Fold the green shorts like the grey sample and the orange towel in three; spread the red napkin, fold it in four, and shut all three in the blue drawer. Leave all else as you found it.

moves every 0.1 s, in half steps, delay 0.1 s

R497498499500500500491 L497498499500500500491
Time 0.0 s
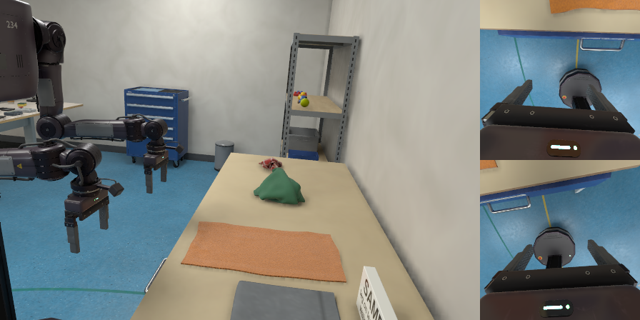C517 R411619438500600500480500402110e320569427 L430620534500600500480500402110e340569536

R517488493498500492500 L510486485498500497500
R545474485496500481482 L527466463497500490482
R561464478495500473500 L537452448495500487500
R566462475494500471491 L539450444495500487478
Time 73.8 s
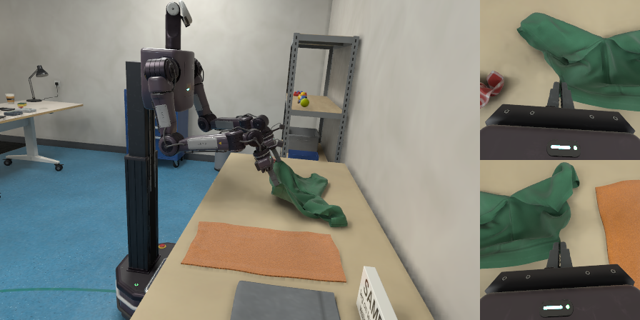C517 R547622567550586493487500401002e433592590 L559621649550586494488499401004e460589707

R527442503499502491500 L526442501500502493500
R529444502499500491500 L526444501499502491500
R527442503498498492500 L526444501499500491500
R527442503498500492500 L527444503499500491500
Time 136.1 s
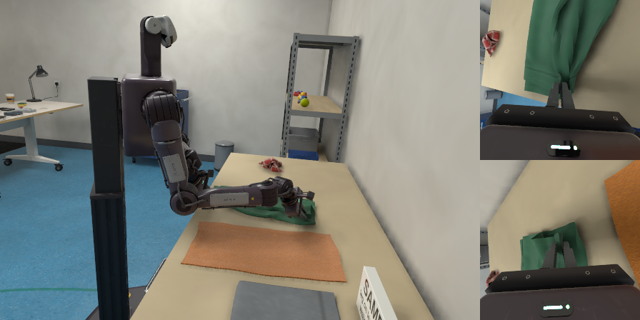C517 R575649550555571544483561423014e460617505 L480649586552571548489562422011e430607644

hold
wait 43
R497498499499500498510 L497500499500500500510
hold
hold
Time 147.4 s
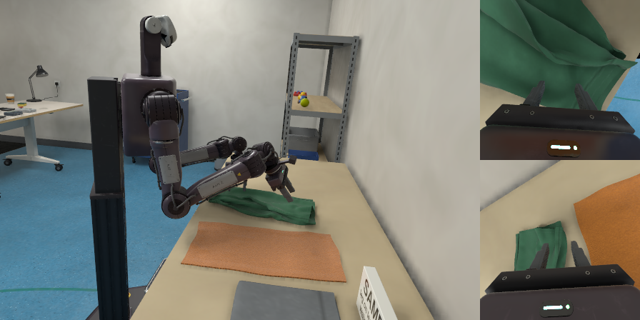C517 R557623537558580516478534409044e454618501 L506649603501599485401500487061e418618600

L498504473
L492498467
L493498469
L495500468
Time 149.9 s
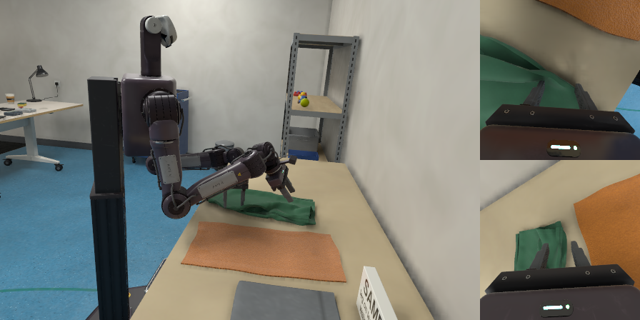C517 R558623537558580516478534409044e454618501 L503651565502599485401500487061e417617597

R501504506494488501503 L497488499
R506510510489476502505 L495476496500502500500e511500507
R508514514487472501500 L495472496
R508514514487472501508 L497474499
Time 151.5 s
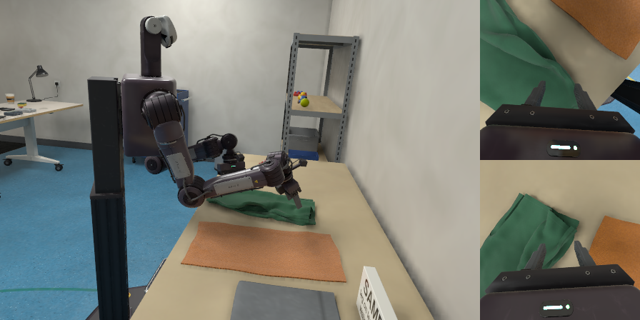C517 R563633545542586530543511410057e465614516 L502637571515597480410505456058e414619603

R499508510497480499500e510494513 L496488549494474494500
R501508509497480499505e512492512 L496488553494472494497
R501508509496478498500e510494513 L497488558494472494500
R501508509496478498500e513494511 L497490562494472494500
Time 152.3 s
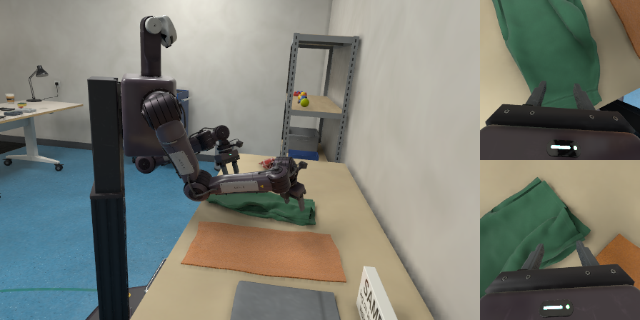C517 R564638549532586538570505429065e470611522 L501632598532593481437505422055e403618603

R499506505496478498500e514490508 L494492585494474494500
R499506505496478498500 L496494588494472494500e518498475
R498506508496480498500 L496496593494472494500e528502493
R498508504496480500504 L495496598494472494500e535504508
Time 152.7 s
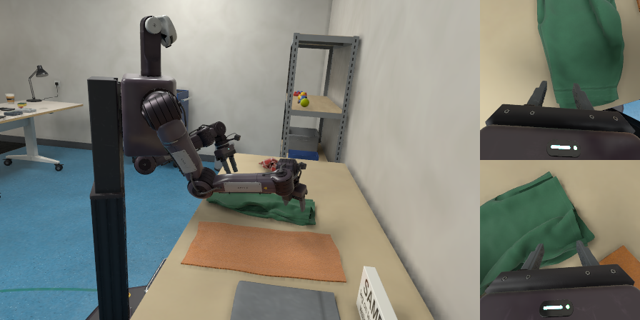C517 R564640550528587541581502441065e473609524 L500631617540590483456503410052e403617595

R498506504497478499500e517486513 L494496601494472494500e541502515
R496504505496480498500 L494496596495474496497e544502516
R497500502497488499500 L495496559496484498497e530502512
R497498499 L497498518499496498497
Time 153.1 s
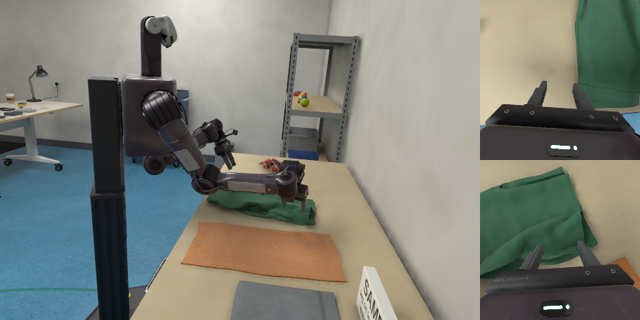C517 R564642552522588542589500454069e476606526 L499631638546588487474500403052e411618597

L500498500502500499497
hold
hold
L497500499
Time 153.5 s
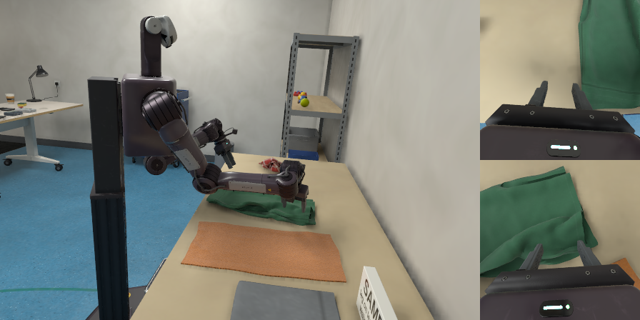C517 R564642551521588542589500455069e477606527 L500630639547587488475500403049e413618597

hold
hold
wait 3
L500496500
R496498498
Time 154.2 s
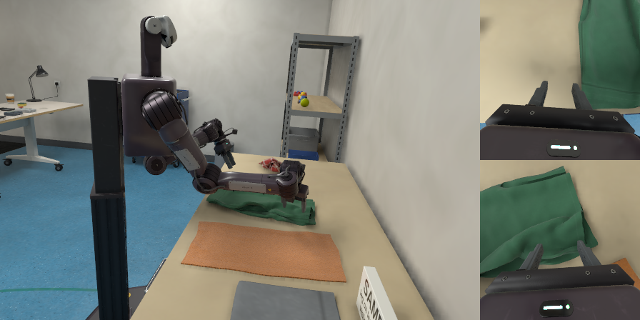C517 R564642551521588542589500454069e477606527 L499630639547587488475500403049e413618597

hold
hold
hold
R502510508
R504526519
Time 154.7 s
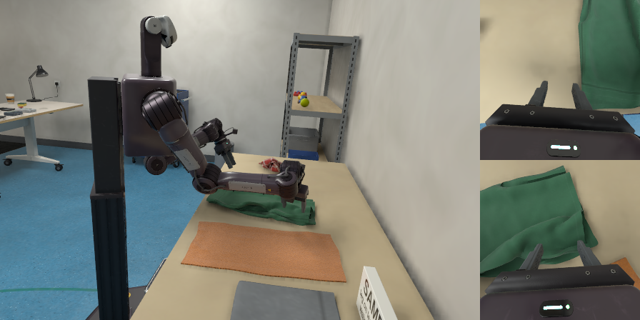C517 R564642551521588542589500454069e477606527 L500630639547587488474500403049e413618597

R505536520502500499500
R506532522
R505518527
R502506536
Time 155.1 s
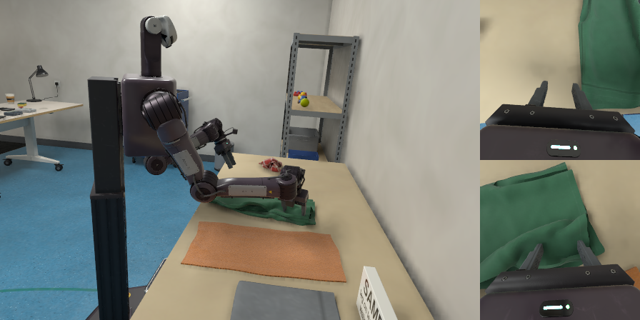C517 R566649556521588543589500455069e475610517 L500630639547587488475500403049e413618597

R503500537
R503498537
R504498539
R504500539499500498497
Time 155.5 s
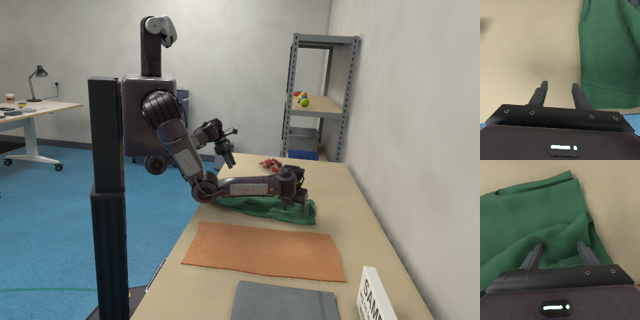C517 R567650564522588543589500455069e476609516 L500630639547587488475500403049e413618597

R503500537499500498509
R503498537500500500490
R503500537
R504500539
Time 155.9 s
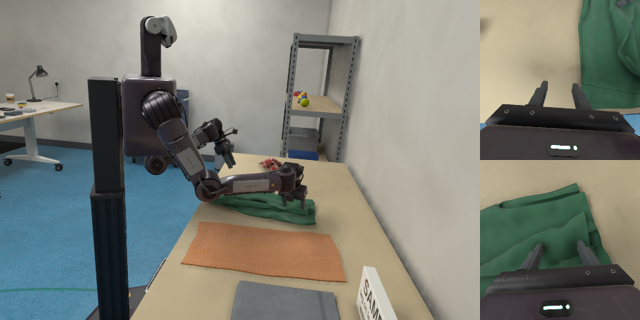C517 R568650573522588542589500454069e479608517 L500630639547587488475500403049e413618597

R503498537
R503498537502500499508
R503498537
R503498537
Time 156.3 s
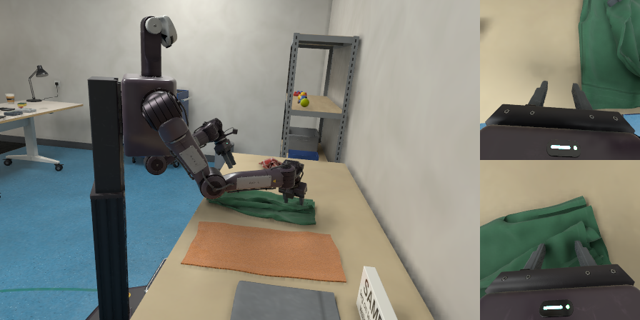C517 R570650581522588543589500455059e481606518 L500630639547587488475500403049e413618597

R503500537
R504496535
R499478522
R496460509
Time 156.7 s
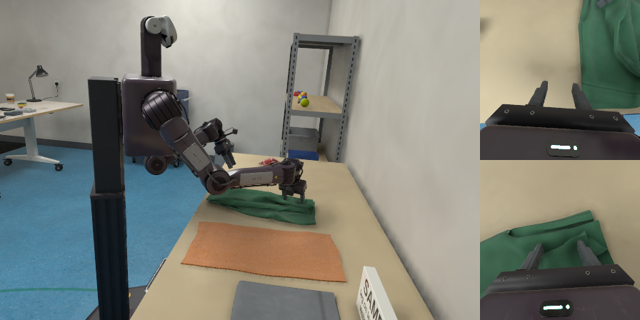C517 R571650590522588543589500455069e484603521 L500630639547587488475500403049e413618597

R493454504
R493452504
R495452503
R494456501
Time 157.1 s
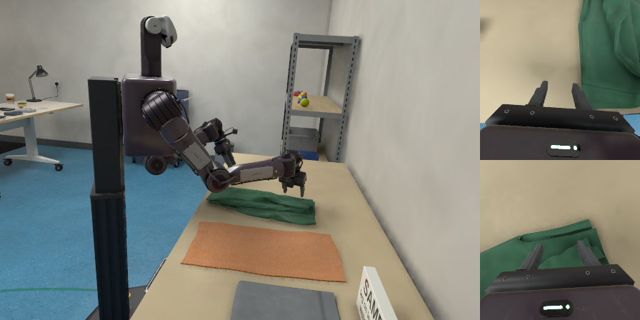C517 R570641592522588543589500454069e484602524 L500630639547587488475500403049e413618597

R496472500
hold
hold
hold
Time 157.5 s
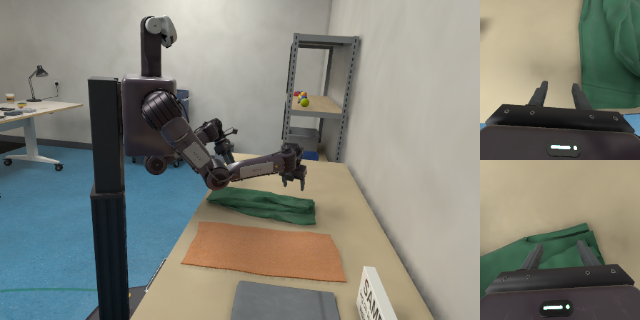C517 R569635592522588543589500454069e484601527 L500630639547587488475500403049e413618597

R487494489498514501497
R473490478498528501495
R468490473499532503500
R469490472499532503494
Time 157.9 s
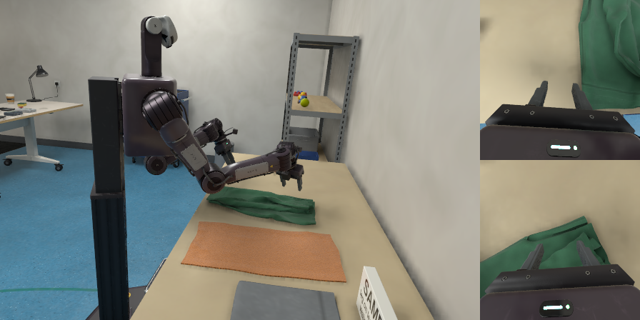C517 R566634589527588539582500443064e480604526 L500630639547587488475500403049e413618597

R470490473499532503500
R470492473499532503500
R469492472499532503500
R468490473499532503496
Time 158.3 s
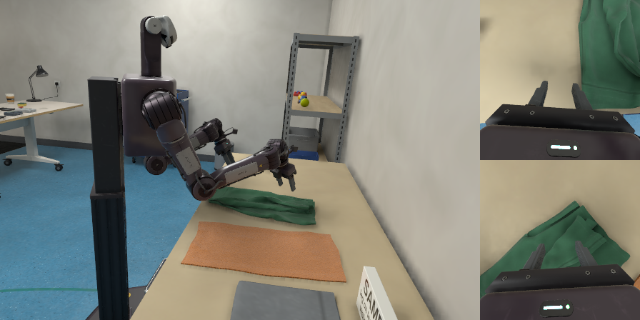C517 R560632583534589531565501424061e472610522 L500630639547587488475500403049e413618597

R468490473498532504500
R469490472498532504497
R470492473498532501500
R469492474498532501500
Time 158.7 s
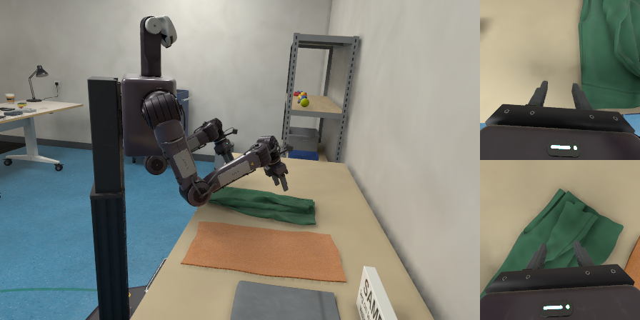C517 R553630577538590521544502410054e468613516 L500630639547587488475500403049e413618597

R468490473499530503500
R468490473499530503495
R467492471498532504500
R467490471498532504500
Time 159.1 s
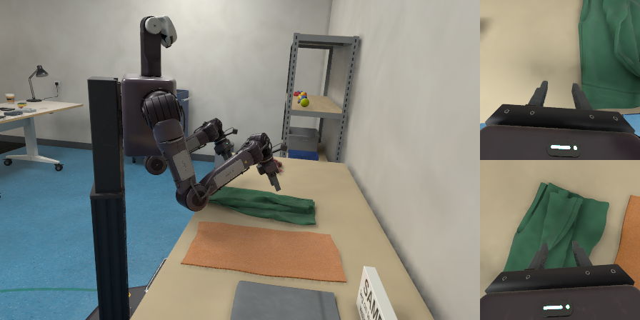C517 R546628572541591510521501402049e466615508 L500630639547587488475500403049e413618597

R468490473499532503500
R468490473499532503496
R468490473499532503500
R469492474499530503500
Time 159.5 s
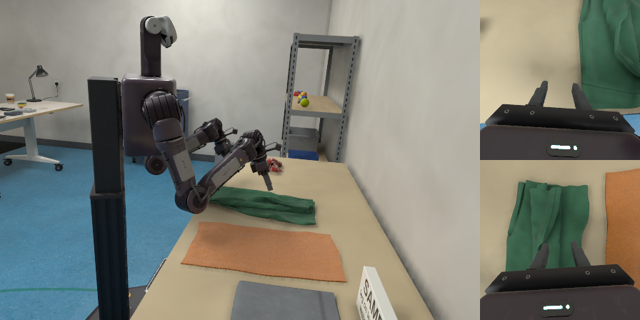C517 R539626565540592499496501400045e467615503 L500630639547587488475500403049e413618597

R481494483498518501500
hold
hold
R498500501
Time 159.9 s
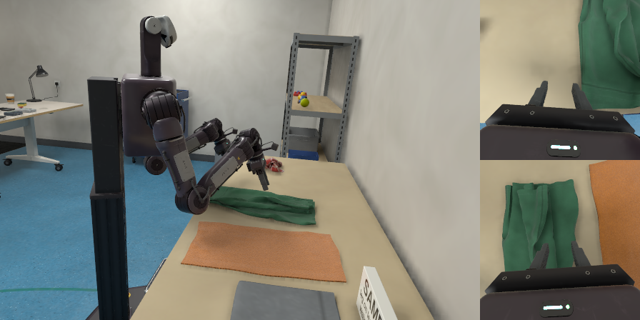C517 R536625563539592494485500401045e467615500 L500630639547587488475500403049e413618597

hold
hold
hold
R500500500
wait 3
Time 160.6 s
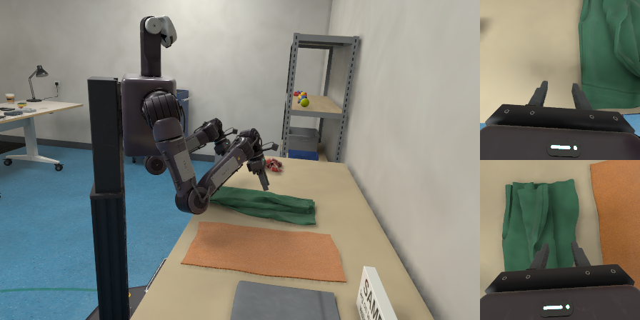C517 R536626563539592494485500401045e467615500 L500630639547587488475500403049e413618597

R505510527501504502500
R511522554502508503500
R515528561500510504500
R513528557499510503500
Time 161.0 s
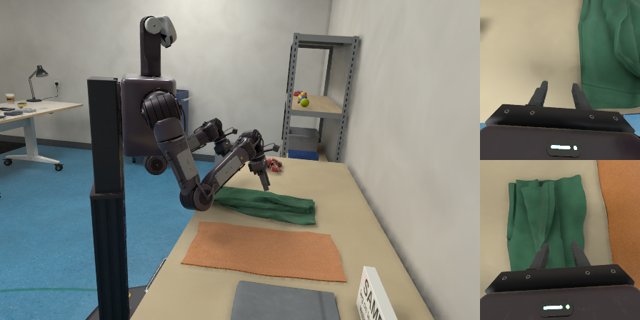C517 R538629571537593493481500402045e471613504 L500630639547587488475500403049e413618597

R510528548501510502500
R505528536504510502500
R504528526502510503500
R503528517502508503500
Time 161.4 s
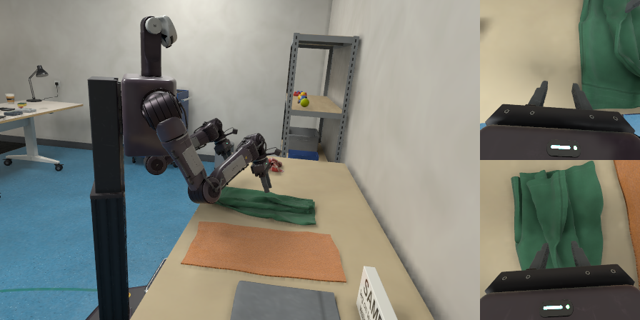C517 R540636581534594491473500404045e476610511 L500630639547587488475500403049e413618597

R502530508501506502500
R501528502
R501528497
R499530498
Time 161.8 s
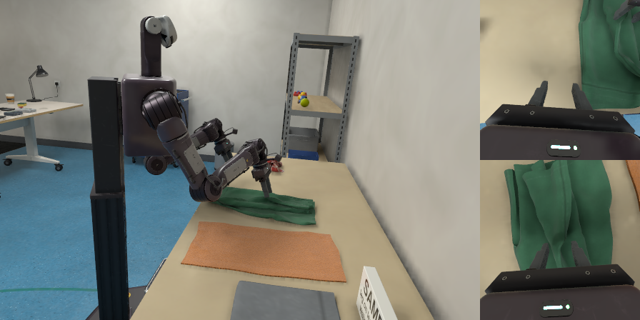C517 R541643583532594489470500405045e477610513 L500630639547587488475500403049e413618597

R499532498
R499530498
R499518498
hold
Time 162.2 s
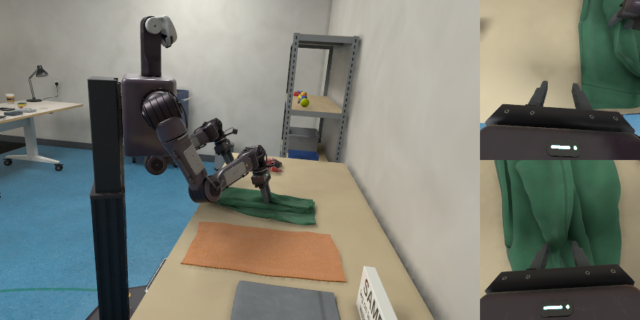C517 R541650583532594489470500405045e477610512 L500630639547587488475500403049e413618597

hold
hold
hold
R499498498500500500490
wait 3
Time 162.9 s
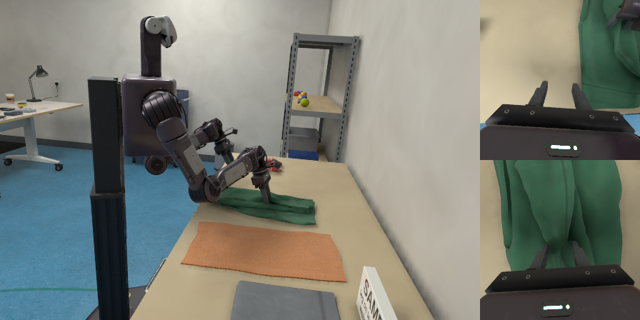C517 R541650583532594489470500405040e477610512 L500630639547587488475500403049e413618597

hold
hold
R499498498502500499490
hold
R498500497500500500497
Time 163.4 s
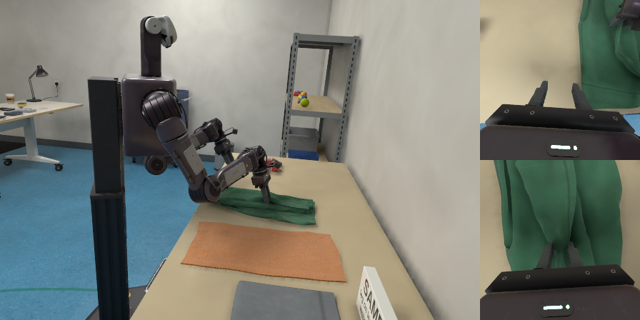C517 R541650583532594490470500405025e476610512 L500630639547587488475500403049e413618597

R499498498500500500490
R499498498500500500490
hold
hold
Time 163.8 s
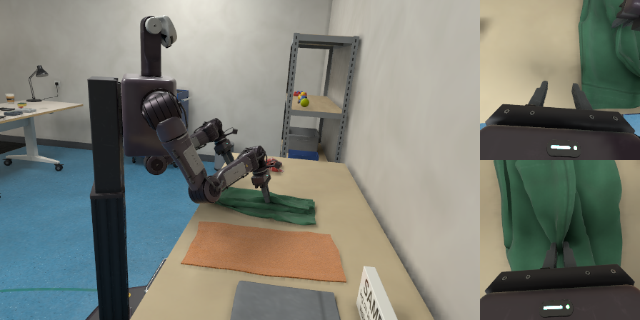C517 R541650582532594490470500405012e476610511 L500630639547587488475500403049e413618597

R497500499500500500494
R497500499500500500494
hold
R499498498
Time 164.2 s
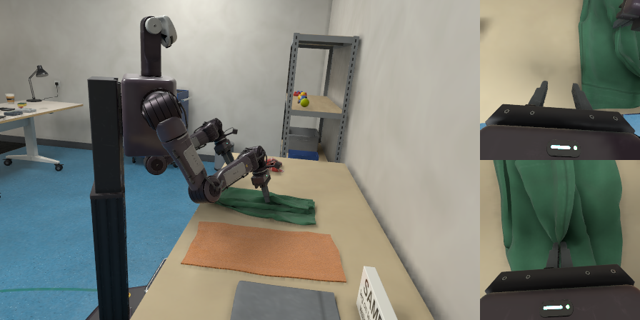C517 R541650583532594490470500405004e476610512 L500630639547587488475500403049e413618597

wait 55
Re500496512
hold
R499498498e503496512
R498486492e499500510
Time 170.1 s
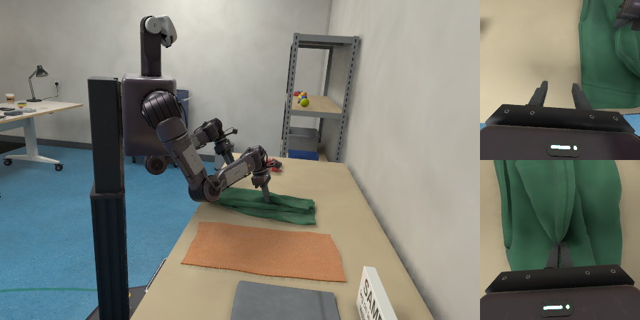C517 R541650583532594490470500405004e476610513 L500630639547587488475500403049e413618597

R494470482e490504503
R493468476500498500500
R493470476500498500495
R494476474
